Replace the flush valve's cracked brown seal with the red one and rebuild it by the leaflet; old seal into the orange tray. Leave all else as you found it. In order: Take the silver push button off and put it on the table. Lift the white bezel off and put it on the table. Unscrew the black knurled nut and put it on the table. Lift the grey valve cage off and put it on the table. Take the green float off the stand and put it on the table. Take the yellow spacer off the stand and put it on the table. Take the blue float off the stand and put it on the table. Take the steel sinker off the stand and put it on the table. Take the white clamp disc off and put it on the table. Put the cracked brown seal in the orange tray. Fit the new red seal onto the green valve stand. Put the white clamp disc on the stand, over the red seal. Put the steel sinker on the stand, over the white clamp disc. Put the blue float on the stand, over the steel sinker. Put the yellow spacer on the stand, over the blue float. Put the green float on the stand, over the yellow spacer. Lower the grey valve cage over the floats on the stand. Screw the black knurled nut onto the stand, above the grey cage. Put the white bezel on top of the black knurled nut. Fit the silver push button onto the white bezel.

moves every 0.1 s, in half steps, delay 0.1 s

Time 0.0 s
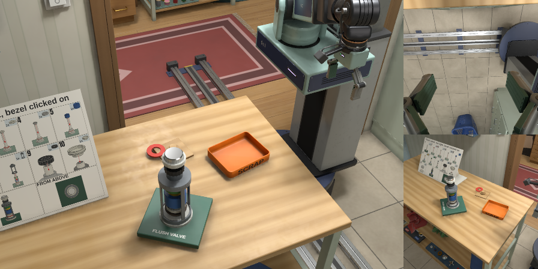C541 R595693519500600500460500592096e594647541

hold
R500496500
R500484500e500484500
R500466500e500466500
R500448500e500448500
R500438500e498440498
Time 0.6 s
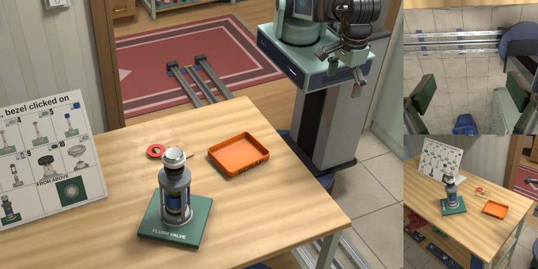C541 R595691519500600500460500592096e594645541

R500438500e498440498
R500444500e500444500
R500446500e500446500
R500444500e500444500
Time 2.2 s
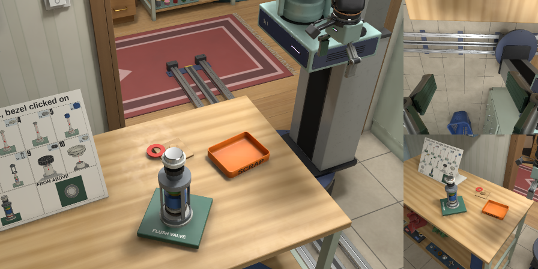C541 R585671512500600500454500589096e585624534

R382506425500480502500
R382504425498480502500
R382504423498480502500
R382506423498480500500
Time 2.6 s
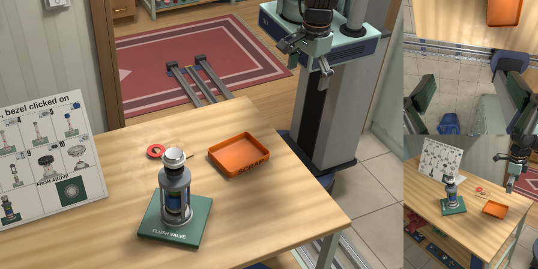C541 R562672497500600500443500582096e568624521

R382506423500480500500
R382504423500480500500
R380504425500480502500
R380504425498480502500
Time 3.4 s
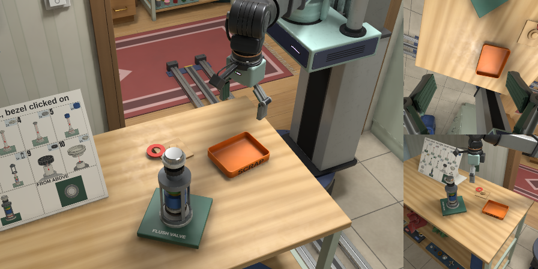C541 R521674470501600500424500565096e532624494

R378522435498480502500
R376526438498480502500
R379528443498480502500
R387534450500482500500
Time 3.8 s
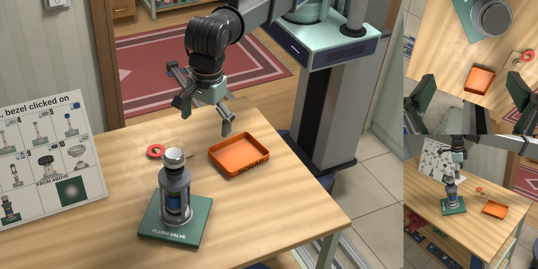C541 R499678459500600500417500556096e512627482

R414538463500484500500
R443538476500488500500
R471528489
hold
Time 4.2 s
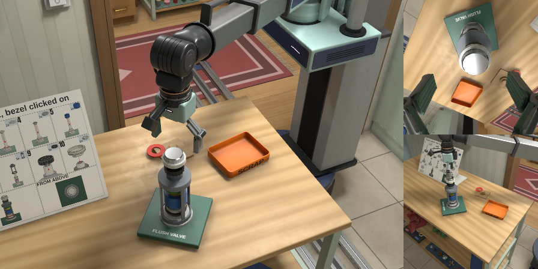C541 R485685452501600500412501548096e497632474

hold
hold
R500512500500500502468
R498522500
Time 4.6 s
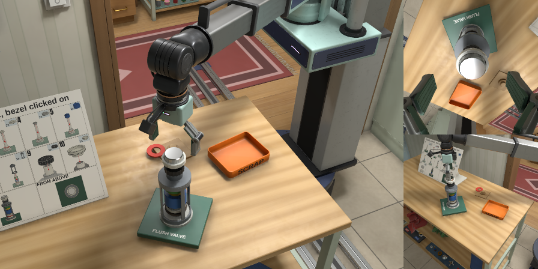C541 R484686452500600500412500547096e496634474

R498528502
R496526503
R498518502
hold
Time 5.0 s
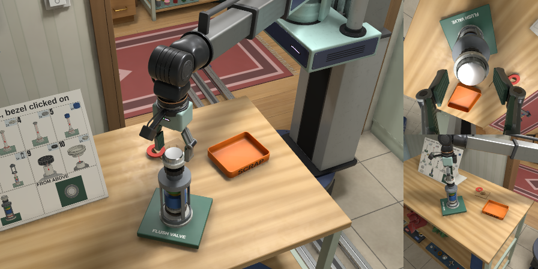C541 R484690453500600500412500547064e496637474

hold
R500500500
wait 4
R500500500500500500470
hold
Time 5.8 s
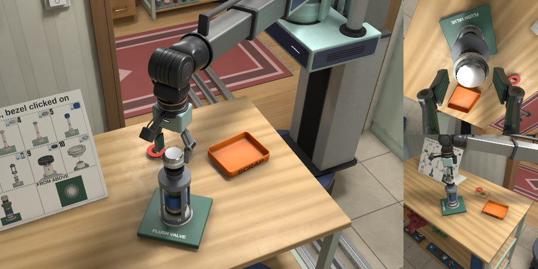C541 R484691453500600500412500547064e496638474

hold
hold
hold
hold
R500492500
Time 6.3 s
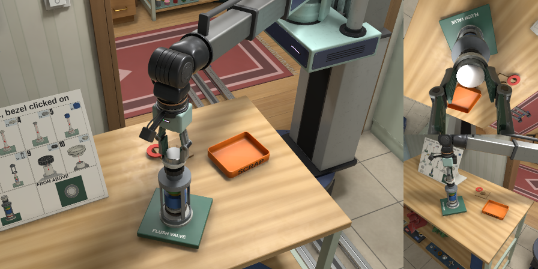C541 R484691453500600500412500547042e496638474

R500478500
R511460506
R533444514500498500500
R564450525500496500500
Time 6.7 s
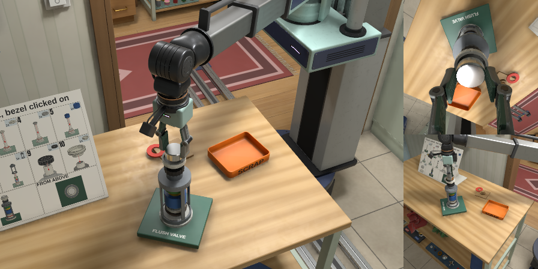C541 R485687453500600500412500547042e496636474

R590470534500494500500
R605506537500492500500
R606540535500492498500
R595570527500492498500
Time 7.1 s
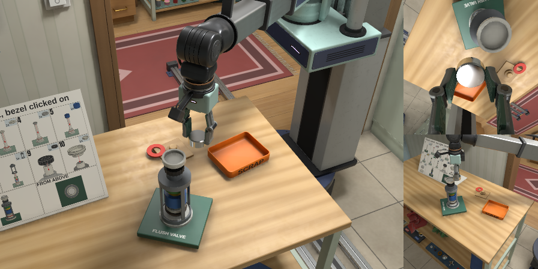C541 R498682458499600500410499545042e509631480

R578594516500494498500
R561608509500494500500
R549616501500494500500
R540620498500492500500
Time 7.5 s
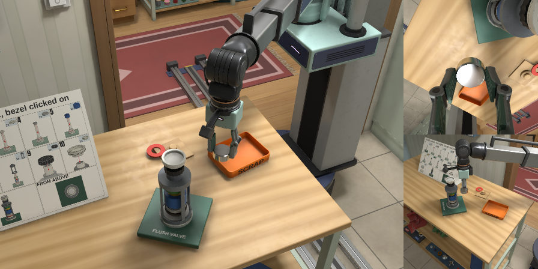C541 R513699462500600500408500540042e522644484

R536624495500492500500
R533624494500492500500
R531624494500492500500
R526622495
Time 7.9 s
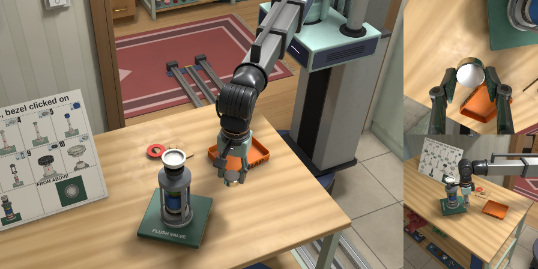C541 R520720461500600500407500536042e528663484

R520618496500496500500
R514602497
R508582499498498500500
R504556499
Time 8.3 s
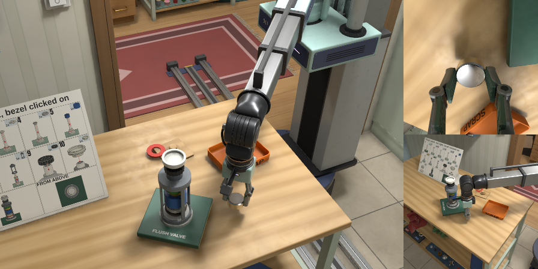C541 R523740460500600501406500534042e531680484

R502530500
R500514500
hold
hold
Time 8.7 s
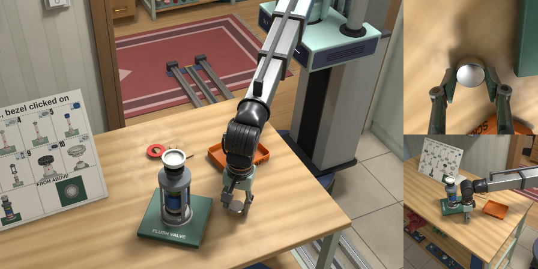C541 R523746460500600500406500533042e532687484

R500502500500500500518
hold
hold
hold
R500488500
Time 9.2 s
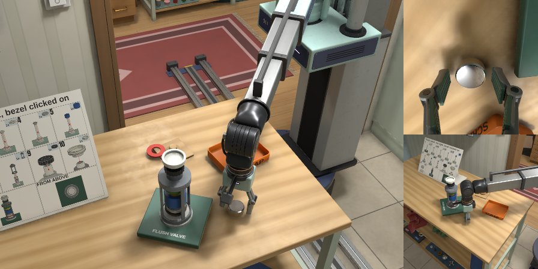C541 R523746460500600500406500533061e532687484

R498466500
R494436501500500500516
R486408503500502500500
R478388504500506500500
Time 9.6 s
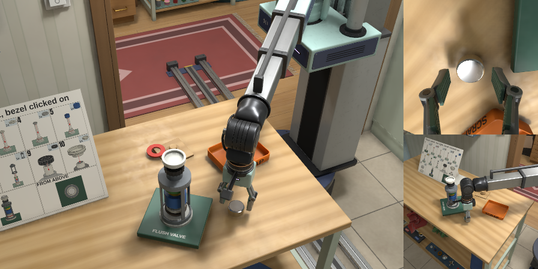C541 R523741460500600500406500533061e531683484

R473376507502508500500
R469372508502508500500
R465372507500508500500
R460374503500508500500
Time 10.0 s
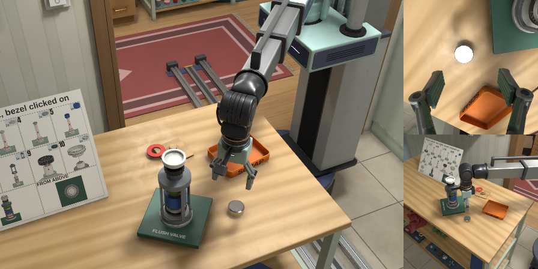C541 R519720461500600500407500537077e528665485

R453376501500508500500
R442382495500508500500
R427392489500508500500
R409414481500508500500
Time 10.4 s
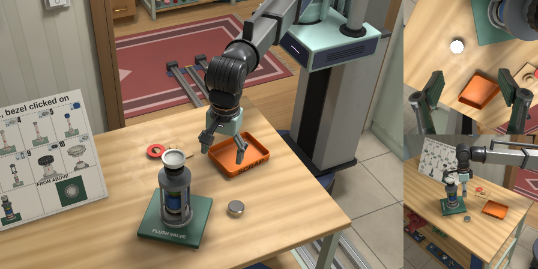C541 R511699461500600500409500541077e521646484

R394440469500508500500
R389478462502508500500
R397514460500508500500
R421542470
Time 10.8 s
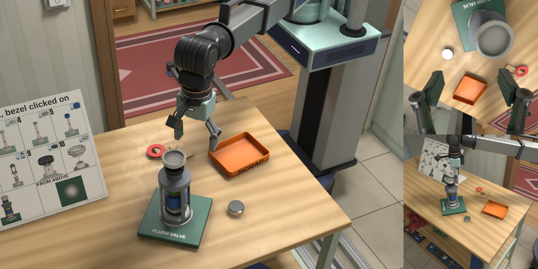C541 R494687457500600500411500546077e505635479

R456554484
R482546493
R496526499
hold
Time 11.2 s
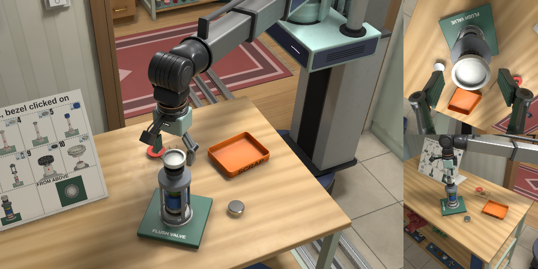C541 R484694453500600500412500548077e496642475

R500504500
hold
hold
R500500500500500500470
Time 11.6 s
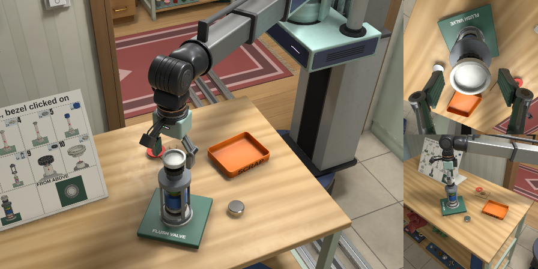C541 R484696453500600500412500548077e496643475

hold
hold
hold
hold
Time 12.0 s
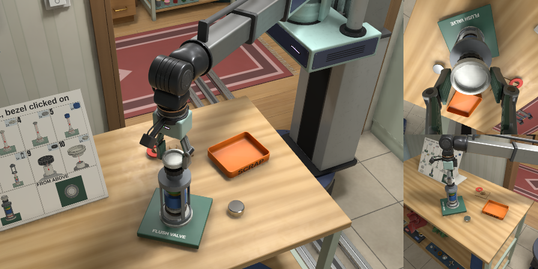C541 R484696453500600499412500548055e496643475

hold
R500500500
R500494500
R500486500
R500476500
R499468504
R496458523502502500500
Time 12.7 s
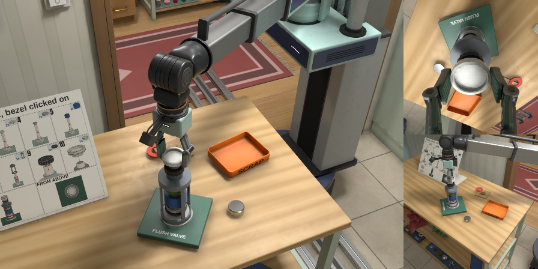C541 R484694453500600499412500548055e496641475

R491448549500506500500
R483460583500508500500
R473486607500510500500
R460520613500510500500
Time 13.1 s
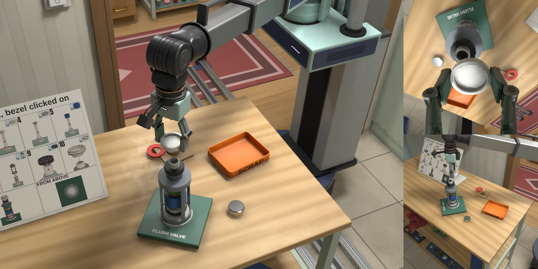C541 R483686460500600500413500550055e495634481

R453550605500510500500
R445576584502510500500
R439594566502510500500
R438606550502510500500
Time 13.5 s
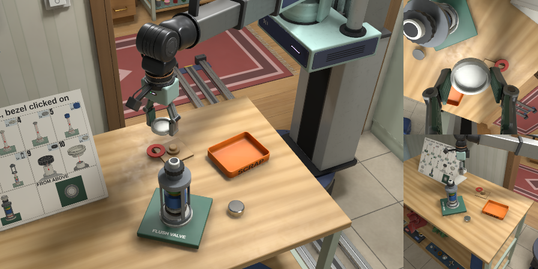C541 R475693478500600499417500555055e488641499

R438612540500512500500
R438616530500512500500
R440616526500510502500
R439616524500510502500
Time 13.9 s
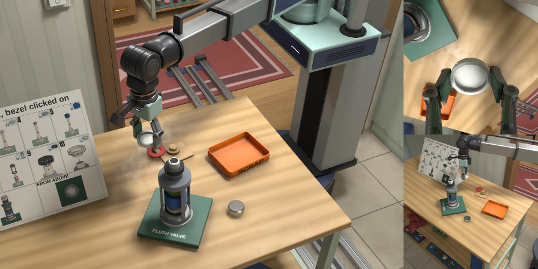C541 R464712486501600500420500561055e479657505

R442616525500510502500
R449616522500508500500
R462612515500506500500
R477594508
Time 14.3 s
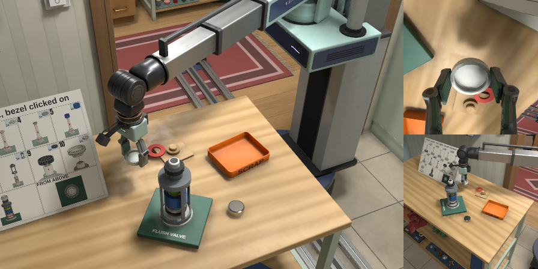C541 R454732490500600500424500565055e470675508

R491570504
R498542502
R500524502
hold
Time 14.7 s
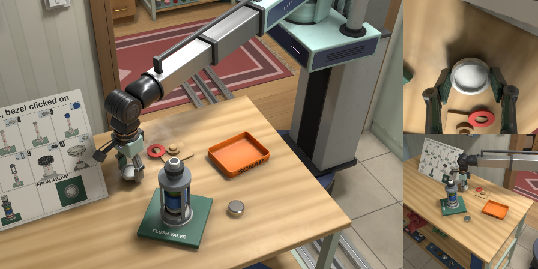C541 R451746491500600500425500566055e467687509

hold
R500502500500500500518
hold
hold
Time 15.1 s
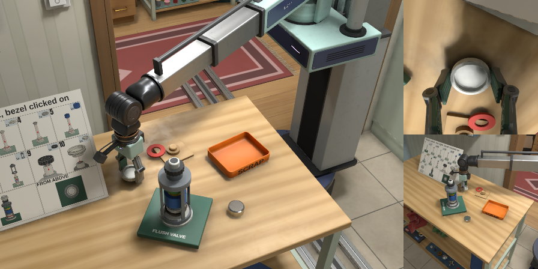C541 R451747491500600500425500566055e467688509

hold
hold
hold
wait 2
R500478500
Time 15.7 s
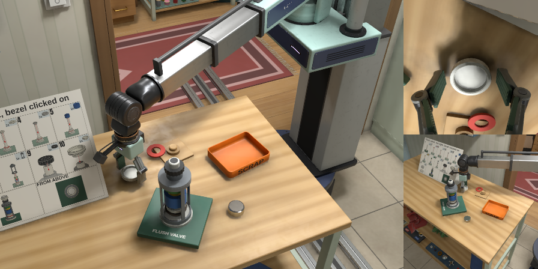C541 R451747491500600500425500566073e467688509

R502454498500502500500
R507424493500506500500
R513406483500518500500
R523402471500552500500
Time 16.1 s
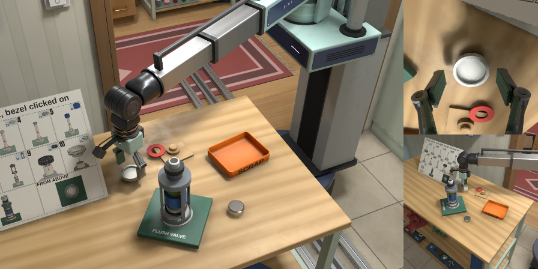C541 R451742491500600500425500567073e468683509

R533406461500588500500
R542414451500616500500
R547420444500626500500
R550424442500630500500
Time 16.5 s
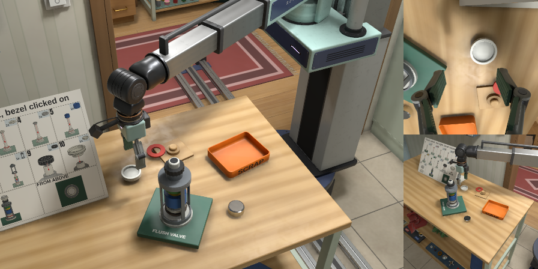C541 R456724484500600500461500592073e472668504

R550426442500630500495
R552426441500630498500
R552426441500630500500
R552426439500630500500
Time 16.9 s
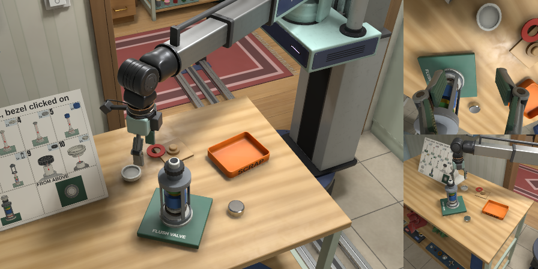C541 R465711474500600500537500593068e480656494

R550426440500630500500
R550426440498628500500
R550428442498626500500
R550442444500616500500
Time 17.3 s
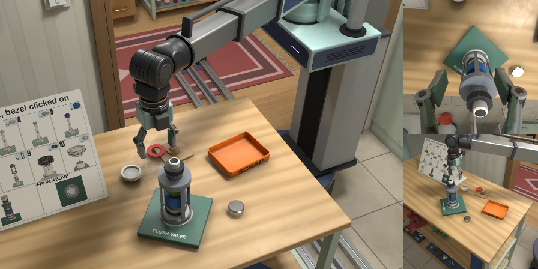C541 R474698464500600500591500541068e487645485

R547464446500600500500
R537508456500566500500
R525546471
R514564485
